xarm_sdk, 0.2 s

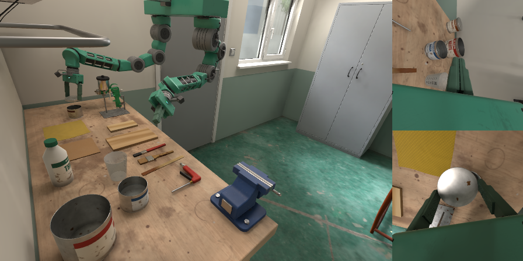R 622 -220 135, 20 11 -97, 49 -87 0, 84. L 482 519 230, 68 67 -31, 56 -19 81, 0. Base. Camera 810 1117 564, -59 -66 -47, -77 64 6
right.set_servo_cartesian([621.6, -220.5, 135.5, 180.0, -13.2, 29.5])
right.set_gripper_position(688)
left.set_servo_cartesian([482.2, 519.4, 230.1, 111.0, -30.2, 123.5])
left.set_gripper_position(0)
base.move(0.0, 0.0, 0.0)

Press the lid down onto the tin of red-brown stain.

right.set_servo_cartesian([623.0, -234.9, 121.2, 180.0, -13.2, 29.5])
right.set_gripper_position(508)
base.move(-0.2, 0.1, 0.0)
